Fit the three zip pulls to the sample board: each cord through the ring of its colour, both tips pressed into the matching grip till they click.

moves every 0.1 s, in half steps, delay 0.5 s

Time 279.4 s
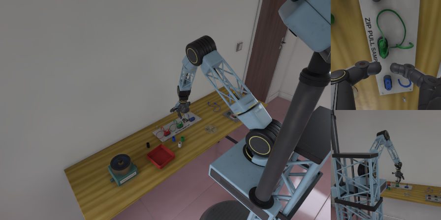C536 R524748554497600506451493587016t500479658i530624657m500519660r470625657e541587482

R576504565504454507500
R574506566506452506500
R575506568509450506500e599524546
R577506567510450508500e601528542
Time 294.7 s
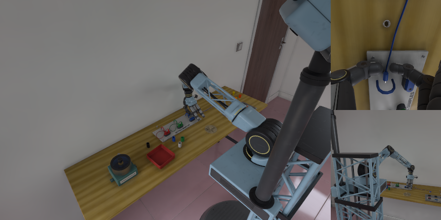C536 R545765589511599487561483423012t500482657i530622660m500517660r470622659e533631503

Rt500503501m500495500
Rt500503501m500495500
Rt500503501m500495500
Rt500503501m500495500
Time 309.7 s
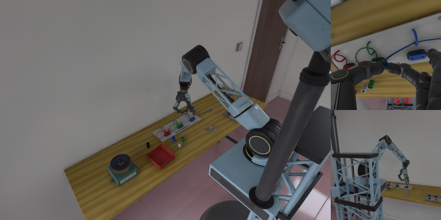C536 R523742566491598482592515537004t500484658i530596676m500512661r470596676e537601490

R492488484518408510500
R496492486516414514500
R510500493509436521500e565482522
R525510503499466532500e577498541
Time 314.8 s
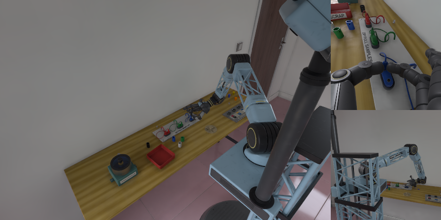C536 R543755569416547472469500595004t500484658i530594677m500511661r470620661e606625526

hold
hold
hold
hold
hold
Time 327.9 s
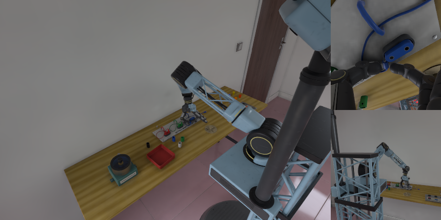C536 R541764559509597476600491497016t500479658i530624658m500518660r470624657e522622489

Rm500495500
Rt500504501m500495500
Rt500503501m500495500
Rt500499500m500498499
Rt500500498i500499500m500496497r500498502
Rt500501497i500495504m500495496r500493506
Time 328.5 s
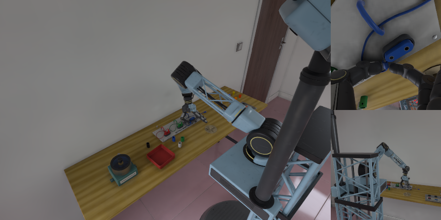C536 R541764559509597476600490497011t500482658i530623659m500516660r470624657e522622489

Rt500503498i500493506m500494497r500491507
Ri500495504m500495498r500491507
Ri500497502r500492506
Rt500503499i500497502r500492505
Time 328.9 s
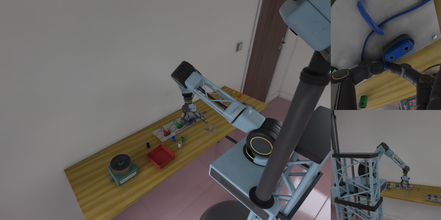C536 R541764559509597476600491497005t500484659i530623659m500513661r470624657e522622489

Rr500493505
Ri500496503r500494504
Rr500494503
Ri500497502r500497501
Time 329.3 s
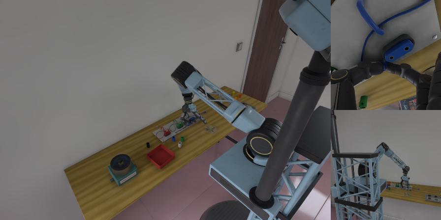C536 R541764559509597476600491497005t500484657i530614666m500512660r470616664e522622489

Ri500501499r500498501
Rr500496502
Ri500500499
R500498500i500497502
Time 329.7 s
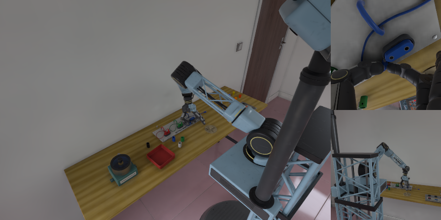C536 R541764559509597476600490497005t500484657i530611668m500512660r470608670e522622489

R500494500500502500500i500495503
R494490499502516499500i500494503
R487488499503540501500i500497502
R480492499503562501500i500497501e497498495
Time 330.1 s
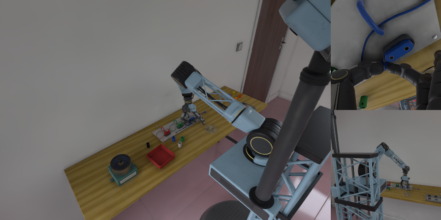C536 R541764559509597476600490497005t500484657i530610669m500512660r470604672e522622489

R477496501503578501500i500497502e498500497
R475500502501580502500i500498501e500502500
R481502503498576501500i500497501
R488508503497556502500
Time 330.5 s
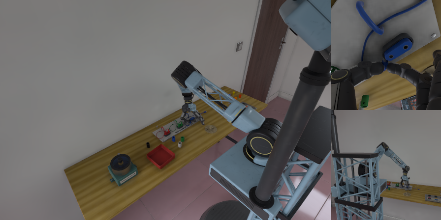C536 R540763559508597476599490493005t500484657i530605671m500512660r470600674e522621489

R494512502498528501500
R498510501498508501500
hold
R500502500500500500500
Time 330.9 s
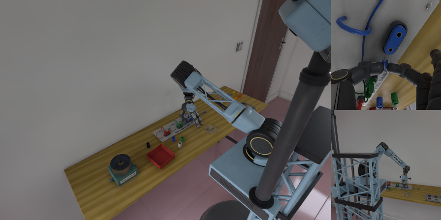C536 R535762559494597477582491443005t500484657i530602673m500512660r470600674e522621488

hold
hold
Rt500501500m500498499
Rt500499500m500499500
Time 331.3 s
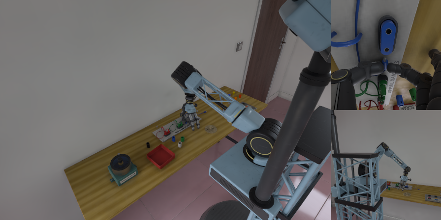C536 R533764559488597477564490424005t500484657i530599674m500512660r470600674e522622489

Rm500501500
Rt500499500
Rt500499500m500502500
Rt500498500m500502500
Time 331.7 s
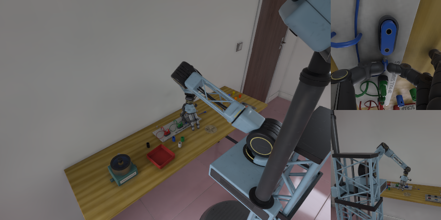C536 R533764559488597477564490424005t500484657i530599674m500512660r470600674e522622489

Rt500496500m500504500
Rm500503500
hold
Rt500499500i500512493m500502500r500512493
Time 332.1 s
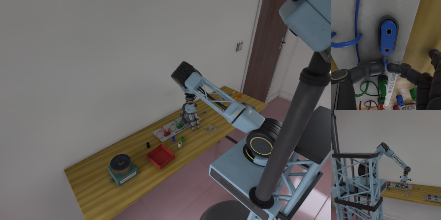C536 R533764559488597477564490424006t500483657i530599674m500513660r470600674e522622489

Rt500501501i500518489r500516490
Ri500519487r500516490
R500494500i500514490r500514490
R500482500r500509493
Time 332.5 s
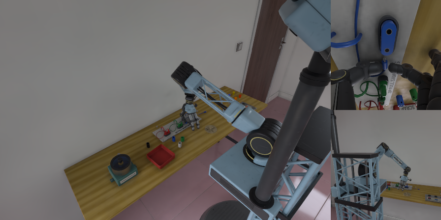C536 R533764559488597477564490424012t500480657i530599674m500516660r470600674e522622489

R500462500503492501500i500505496r500506495
R501440502508476505500r500503497
R501432502512452507500i500502498r500502498e507442474
R503442501517430508500e509442473
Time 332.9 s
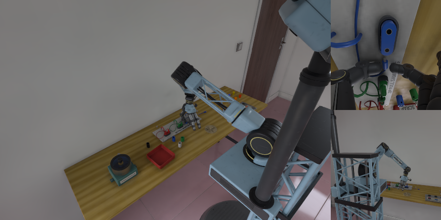C536 R533764559488597477564490424014t500480658i530615665m500517660r470614666e522622489

R501460502519416507500r500501499e511446476
R503474501519412507500r500501499e514454481
R503484501518410505500
R500492500518410502500
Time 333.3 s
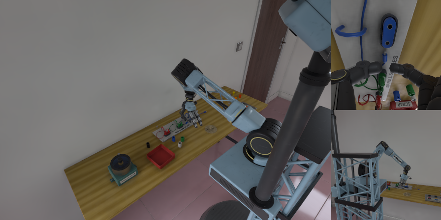C536 R533757559488597479570493429014t500480658i530623658m500518660r470623659e523616487

R499494503517408501500
R501496502515406497500
R501494502514404496500
R500494500515404493500e517470489
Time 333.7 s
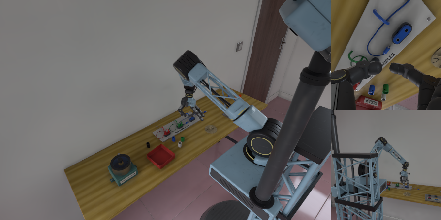C536 R534747560492599487598505479014t500480658i530624657m500518660r470624657e526604482

R500494500513404491500
R500496500511404488500
R503498501510404486500
R503502501509406485500
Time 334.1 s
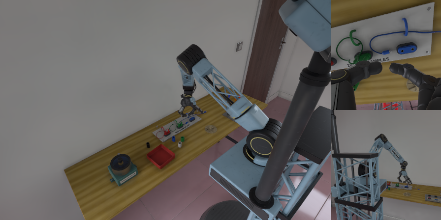C536 R534746561498600496588504547014t500480658i530624657m500518660r470625657e530596480

R500510500507408481500
R500520500504412481500
R500526500502424482500
R503528501503444486500
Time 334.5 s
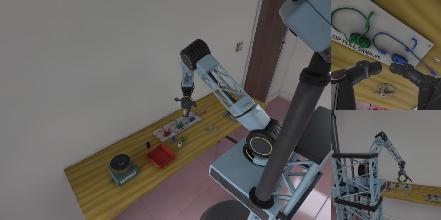C536 R534745561503600507534492594014t500480658i530624657m500518660r470625657e535590479

R500524500503466491500
R500514500501486494500
hold
R500498500
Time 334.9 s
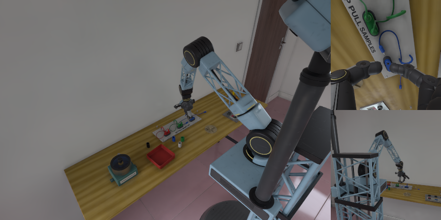C536 R534747561508598517464487593014t500480658i530624657m500518660r470625657e538588479

hold
hold
R498508497508498497500
R496520493516496495500
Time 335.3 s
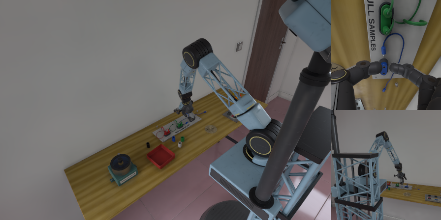C536 R535752561510597521438490578014t500480658i530624657m500518660r470625657e537590481

R493532490522494490500
R492540488527492487500
R492538491526492488500
R494532494516494492500
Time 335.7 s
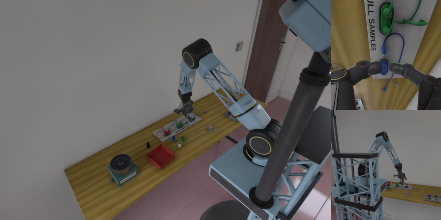C536 R535752562511597522439489578014t500480658i530624657m500518660r470625657e537590481

R499524498508498495500
R502520499
R499510498
R502504499
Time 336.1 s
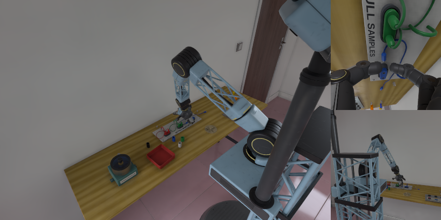C536 R533759560516591537434482573014t500481658i530624657m500518660r470625657e523597472

hold
Rt500499500
Rm500499500
Rt500503500m500496500
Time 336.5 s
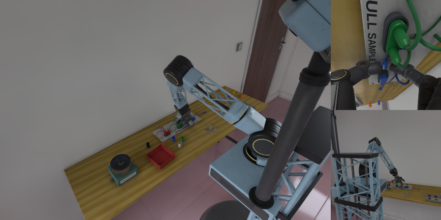C536 R533764559518589543432480571014t500481658i530624657m500518660r470625657e513605467

Rt500504500m500495500
Rm500495500
Rt500504500m500495499
Rt500503501m500495500
Rt500499500m500498499
Rt500500499i500496504m500497498r500495504
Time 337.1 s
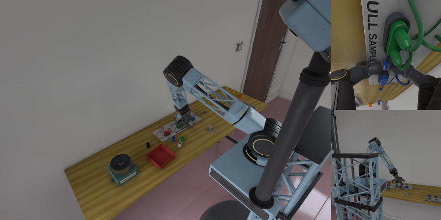C536 R533764559518589543432480571012t500481658i530624657m500517660r470625657e513606467

Ri500495505r500493506
Rt500503499i500493506m500496498r500493506
Ri500493505r500494505
Ri500496503r500493505
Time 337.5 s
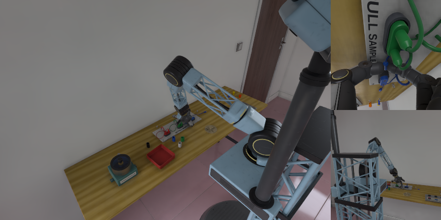C536 R533764559518589543432480571005t500485658i530624657m500513661r470625657e513606467

Ri500495503r500494505
Ri500495504r500495503
hold
R501498502
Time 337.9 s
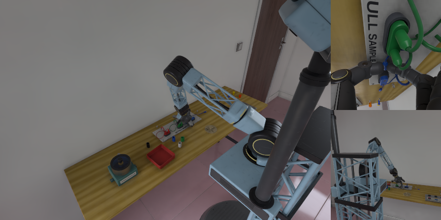C536 R533764559518589543432480571005t500484658i530620661m500512660r470619662e513606467

R501492502
R502482503
R505472504
R507472503
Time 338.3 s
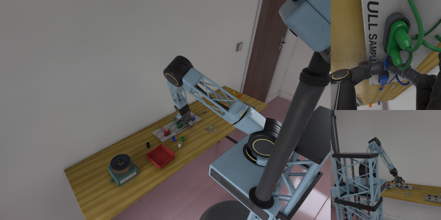C536 R533764559518589543432480571004t500485658i530613666m500512661r470612667e513606467

R504476502
R501486502
R501494502
hold
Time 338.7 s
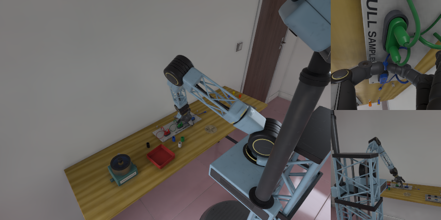C536 R533762560518589543432479571004t500485658i530611668m500512661r470611667e514604467

hold
R500500500499500503500
R501498502495500510500t500505497i500501499m500491496
R504496502490502518500t500510494i500500499m500485491r500498502
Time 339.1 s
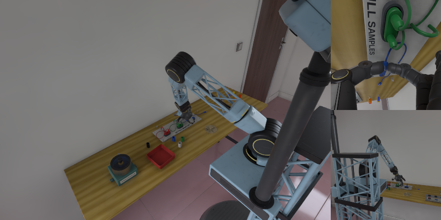C536 R534757560518589543432480571004t500485658i530611668m500512661r470611667e516600466

R508496505489502519500t500513491i500497502m500479486r500495504
R504496502487502520500i500492505r500492505
R501496502487502520500t500514491i500492505r500492505
R505494504488504522500i500492504r500493504
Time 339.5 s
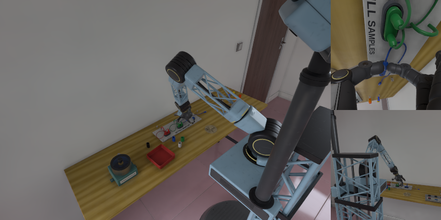C536 R534757560517589543432479571004t500485658i530611668m500512661r470611667e516600466

R505494504488502522500i500494503r500494503e602476558
R505494504489502519500i500494503
R502496503487502520500i500494503r500496502
R505496504485502521500r500496502
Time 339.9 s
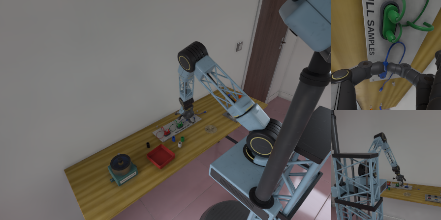C536 R534756561506593536436476573004t500485658i530608669m500512661r470607670e534592479

R506494506485502521500
R505494504487502520500
R504496502488504522500
R504498502486504523500e598512537
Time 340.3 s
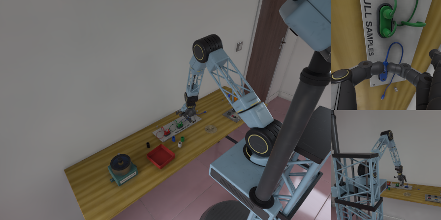C536 R535755561494596529441474576004t500485658i530600674m500512661r470599675e552587490

R506496506485502524500
R505494504481502526500e602526536
R508492505478504529500e598530534
R508494505476504532500e590536532
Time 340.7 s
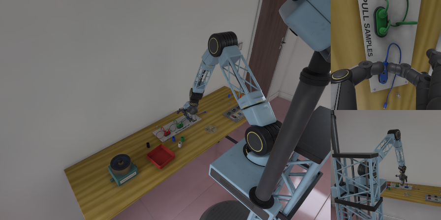C536 R536754562481596520446473580004t500485658i530595676m500512661r470595676e573586500

R507492507471504540500e595552536
R511492510462506548500e608572542
R515490512457506554500e613592546
R514488510455504555500
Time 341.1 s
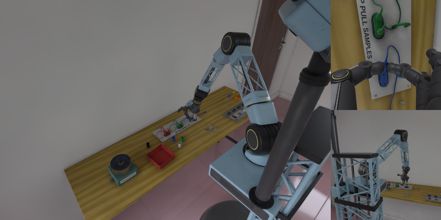C536 R536753563466593510453474584004t500485658i530595676m500512661r470595676e593589507

R510492508457504552500
R512500507462502544500
R509508503473500532500
R506514501483500518500
